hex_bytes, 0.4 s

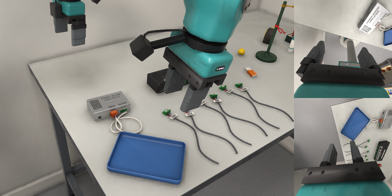R 76 282 385, -16 99 3, -54 -11 84, 39. L -212 353 758, -8 100 -6, 65 1 -76, 94. Camera 574, 3 61 79, 100 -5 0

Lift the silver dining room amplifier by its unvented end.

8008CA891647984AC2AACA44AEEA538406B2929000
